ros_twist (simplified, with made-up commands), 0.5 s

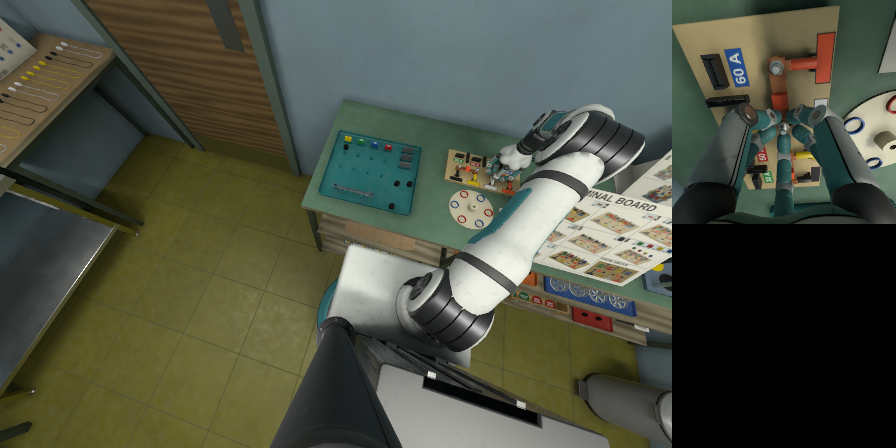R 677 -273 44, 0 0 -100, -50 86 0, 21, tips 0 -18 146, 17 -6 147, 11 15 146, -11 15 146, -17 -6 146. Base. Camera -3 201 818, 35 10 -93, 28 -96 0

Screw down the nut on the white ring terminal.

twist: {linear: {x: -0.001, y: 0.001, z: 0.000}, angular: {x: 0.00, y: 0.00, z: 0.00}}
gripper: {position: 0.011}
thumb: {thumb_x: 0.000, thumb_y: 0.012, thumb_z: 0.000}
index: {index_x: -0.012, index_y: 0.005, index_z: 0.000}
middle: {middle_x: -0.007, middle_y: -0.007, middle_z: 0.000}
ring: {ring_x: 0.006, ring_y: -0.008, ring_z: 0.000}
little: {little_x: 0.011, little_y: 0.004, little_z: 0.000}
cmd_vel: {linear: {x: 0.000, y: 0.000}, angular: {z: 0.000}}
